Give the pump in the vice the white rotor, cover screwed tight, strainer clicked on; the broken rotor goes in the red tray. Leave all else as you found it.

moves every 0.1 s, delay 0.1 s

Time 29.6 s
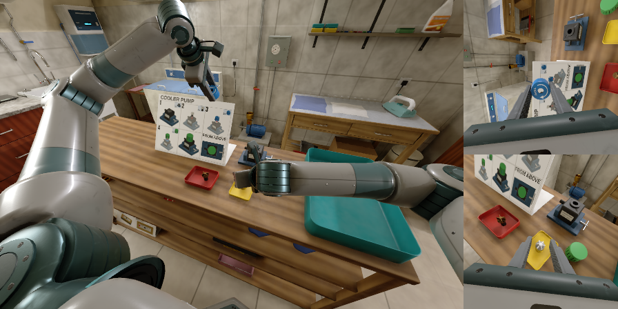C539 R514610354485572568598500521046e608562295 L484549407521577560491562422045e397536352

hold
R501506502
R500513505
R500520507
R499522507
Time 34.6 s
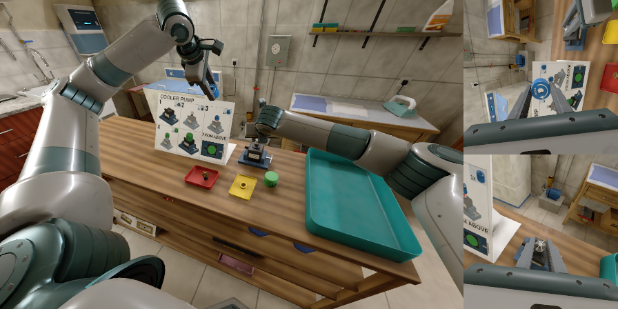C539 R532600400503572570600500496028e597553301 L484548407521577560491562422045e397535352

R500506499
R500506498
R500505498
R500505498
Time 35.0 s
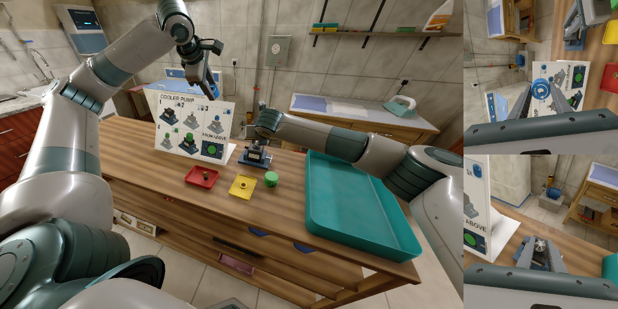C539 R532602400503572570600500496028e597555301 L484548407521577560491562422045e397535352

R501504498500500500518
hold
hold
R500500499
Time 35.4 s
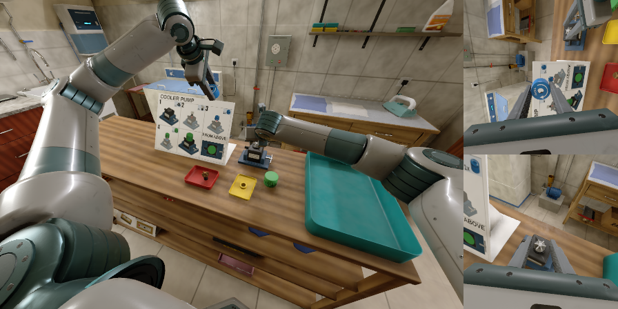C539 R532603400503572570600500496046e597556301 L484548407521577560491562422045e397535352

hold
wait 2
R500485498 L514509495496500502500
R501473496500500500504 L528521492491500503500
R503470487500502500500 L543533489486500505500e544497523
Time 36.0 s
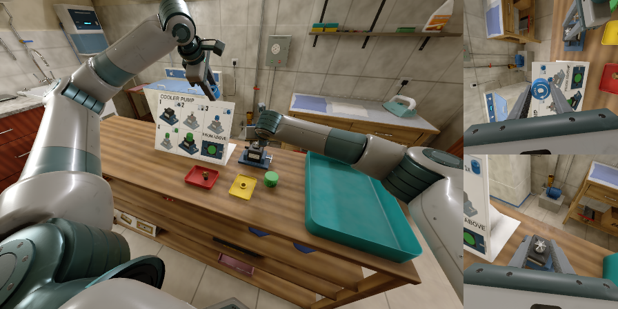C539 R532599400503572569600500496046e597554301 L489552406519581555490558419045e401535354

R506479476499506500512 L551540488483500506500e552498525
R508494461499510500500 L554544487482500507500e557502525
R510507448499514500521 L554546487481500507500e560505523
R513517441498516500500 L553548488480500507500
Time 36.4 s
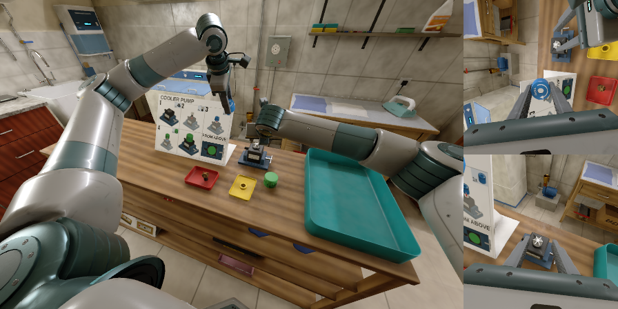C539 R534598387510572568599500485067e600551299 L506567402512592537486539409045e418536362

R517523438498518501510 L552549489480500506500
R521529439498519501500 L551551489479500507500
R523532443498520500505 L550551490479500507500
R521530452498518500500e505516497 L545550491480500507500
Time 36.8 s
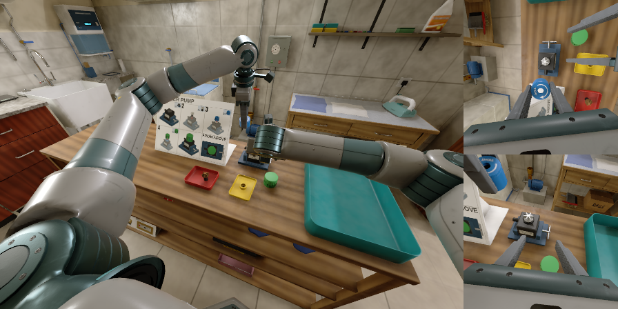C539 R539606371521574564595501468082e604557297 L520582400505598517484517403045e438540367

R517525463498514500500e503509498 L539548493482500506500
R511516477498509500500e502501499 L526543495488500504500
L515538496
R502503494 L507532497
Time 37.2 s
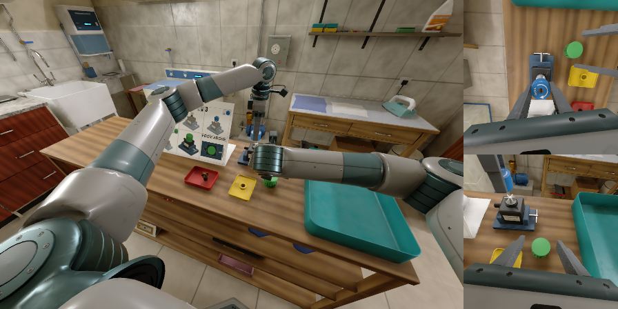C539 R543612362529575560590500456082e604558297 L530597398499600500484500401045e452547368

L502526498
L501521499
L501516499
R501499499 L501510498
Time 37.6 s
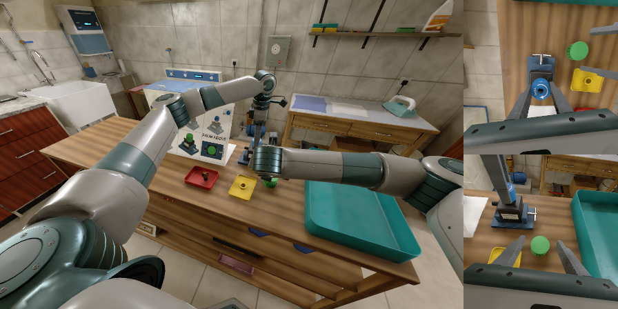C539 R543613361529575559590500456082e604558297 L531605398500600500484500401045e452551368

hold
hold
hold
R502509501 L500500498500514500500e502498500
R503519502 L500500498500529500500
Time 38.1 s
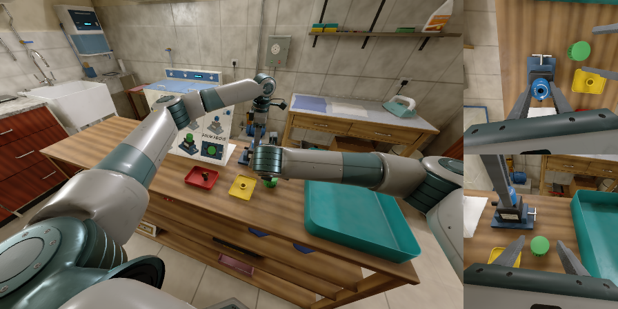C539 R543613362529575559590500456082e605559297 L531606398500600500481500402045e452552369

R503528504 L500500498500548500500
R503530504 L500500498500560500500
R503530505 L500500498500569500500e502500500
R503527504 L500500498500572500500
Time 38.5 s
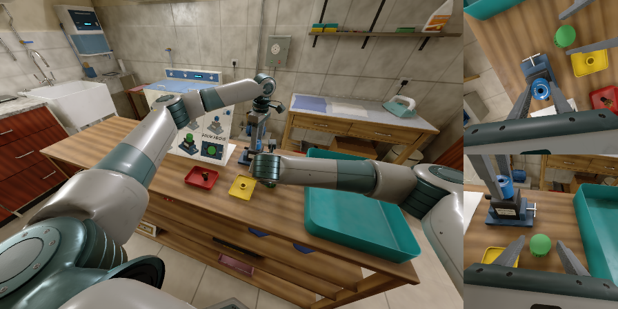C539 R544622363529575559590500456082e604565296 L531606398500600500430500429045e452551368

R502519502 L500500498500574500500
R501509500500500500460 L500500498499574500500e503501500
R501502499500500500460 L500500498499574500500
R500500499500500500466 L500500498500574500500
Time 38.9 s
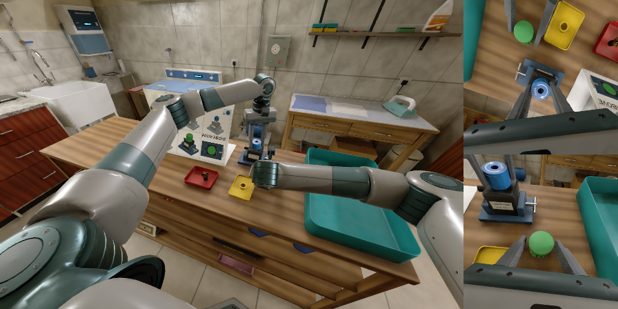C539 R545628364530575559590500456056e604568296 L531607398500600500401500514045e452552368

L499500498500574500500e503500500
L499500498500573500500
L499500498499573500500
L499500498499573500500e503499500
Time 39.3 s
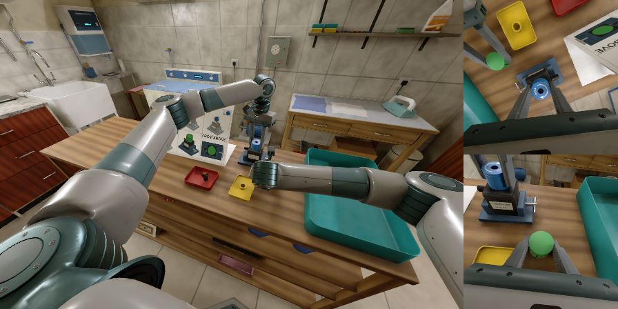C539 R545628364529575559590500456056e604568296 L531607398500600500443500582045e452551369

L499500498500574500500
L499500498500574500500
L499500498500574501500
L499500498500573501500e504500500
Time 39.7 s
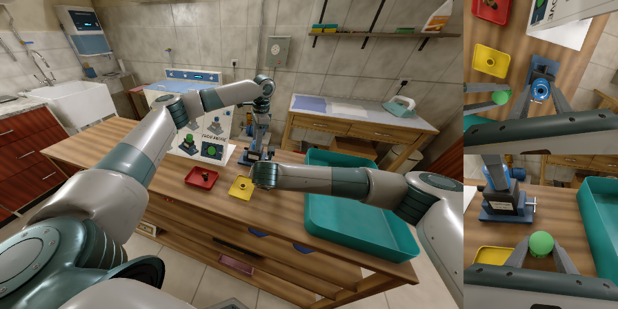C539 R545628364530575559590500456056e604568296 L531607398500600500522500598045e452552369

L499500498500573501500
L499500499500573500500
L499500499500574501500
Re500502500 L499500499500574501500e503499500
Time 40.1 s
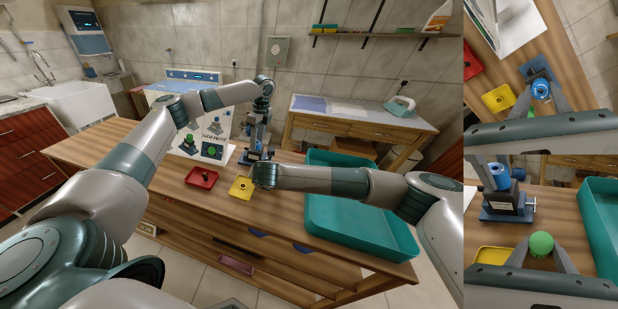C539 R545628364530575559590500456056e604568296 L531607398500600500586500551045e452552369

L499500499500574500500
L499500499500572500500
L499500499500567500500
L499500499500559500500e503499500
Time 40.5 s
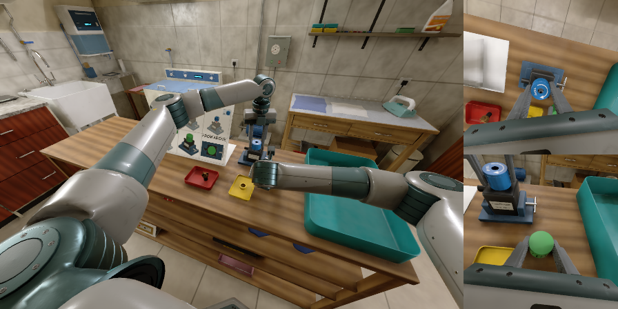C539 R545628364530575559590500456056e604568296 L531607398500600500597500474045e452551369

L499499499500547500500
L499500499500534500510
L499499499500520500500
hold
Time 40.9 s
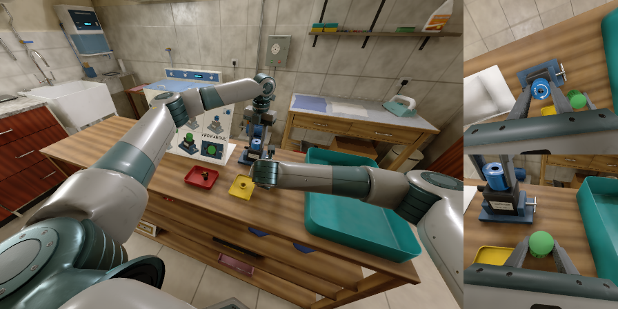C539 R545627364530575559590500456056e604567296 L530606398500600500582500442055e451550369

hold
L501498498500497500500
L501499498500478501500
L501499499500457501500
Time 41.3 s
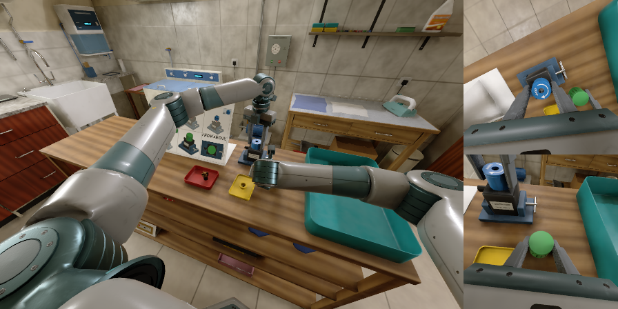C539 R545627364530575559590500456056e604567296 L531606398500600499587500450055e452550369

L501499499501441501500
L500499499501433500500e501500500
L500499499501430500500
L500499499500429500500
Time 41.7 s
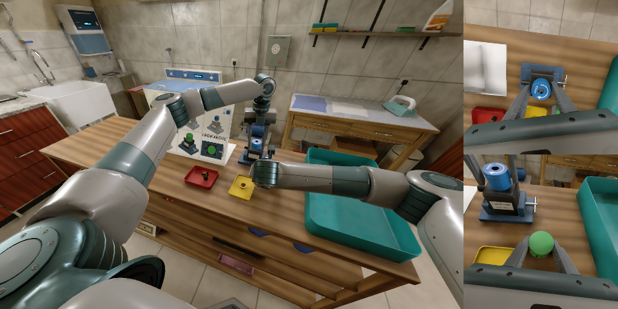C539 R545627364529575559590500456056e604568296 L531607398500600500599500511055e452550368

L500499498500429500500
L501499498500429500500e503500500
L501499498500429500500
L500499499500429500500
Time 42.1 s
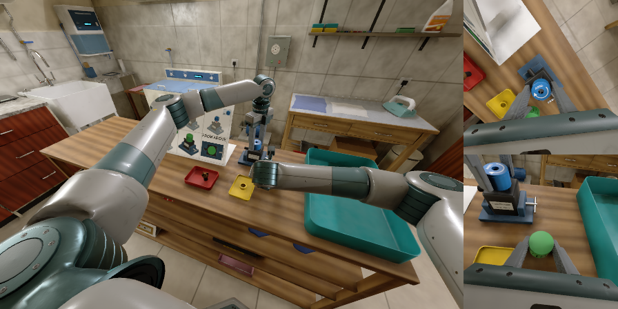C539 R545628364529575559590500456056e604568296 L531607398500600500561500579055e452551368

L500499499500429501500
L500499499500429501500e505501500
L501499498500429501500
L500498498500429500500
